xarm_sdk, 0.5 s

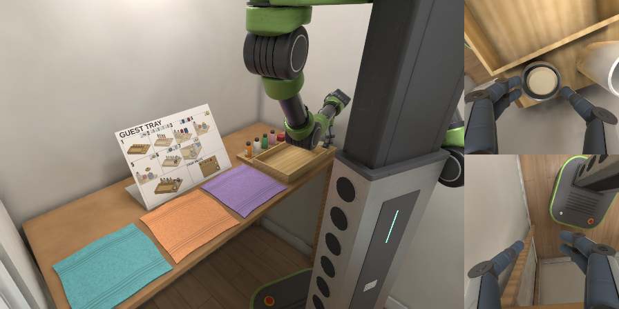R 168 -298 -13, 0 0 -100, -34 94 0, 55, tips 0 -37 146, 12 36 147, -12 36 147. L 441 -282 59, 0 0 -100, 99 -13 0, 62, tips 0 40 145, 12 -40 146, -12 -40 146. Base. Camera -519 574 677, 81 -32 -50, -38 -93 -2
right.set_servo_cartesian([167.5, -297.7, -13.0, 179.9, 0.0, -159.9])
right.set_gripper_position(372)
right.move_thumb(0.0, -36.7, 145.7)
right.move_index(11.5, 35.6, 146.6)
right.move_middle(-11.5, 35.6, 146.6)
left.set_servo_cartesian([441.4, -281.7, 58.6, 179.7, 0.2, 82.8])
left.set_gripper_position(418)
left.move_thumb(0.0, 39.5, 145.5)
left.move_index(11.5, -39.5, 146.5)
left.move_middle(-11.5, -39.6, 146.5)
base.move(0.0, 0.0, 0.0)

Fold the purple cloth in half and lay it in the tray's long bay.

right.set_servo_cartesian([167.6, -297.8, -13.0, 180.0, 0.0, -159.9])
right.move_thumb(0.0, -37.0, 145.7)
right.move_index(11.5, 35.6, 146.2)
right.move_middle(-11.5, 35.6, 146.2)
left.set_servo_cartesian([439.0, -268.7, 122.1, 179.8, 0.2, 83.1])
left.set_gripper_position(419)
left.move_thumb(0.0, 39.0, 145.5)
left.move_index(11.5, -39.3, 146.4)
left.move_middle(-11.5, -39.4, 146.5)
base.move(0.0, 0.1, 0.0)
